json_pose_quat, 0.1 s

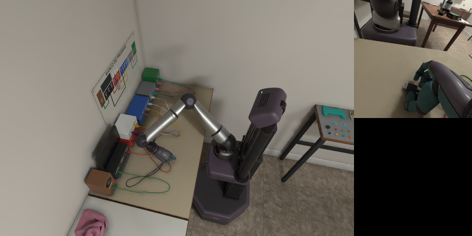R 397 124 12, -14 -35 -93, -93 37 1, 17, tips 17 24 106, 17 69 107, 6 44 74, -10 40 66, -21 39 60. Base. Camera 195 763 1220, 15 -61 -78, -97 -23 0
{"arm": {"position": [0.397, 0.124, 0.012], "rotation": [0.161, 0.552, -0.811, 0.105], "gripper": 0.017, "thumb": [0.017, 0.024, 0.106], "index": [0.017, 0.069, 0.107], "middle": [0.006, 0.044, 0.074], "ring": [-0.010, 0.040, 0.066], "little": [-0.021, 0.039, 0.060]}, "base": [0.000, 0.000, 0.000]}

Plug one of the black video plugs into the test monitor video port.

{"arm": {"position": [0.391, 0.113, -0.004], "rotation": [0.161, 0.554, -0.811, 0.101], "middle": [0.006, 0.043, 0.074], "ring": [-0.010, 0.040, 0.065], "little": [-0.021, 0.039, 0.059]}}
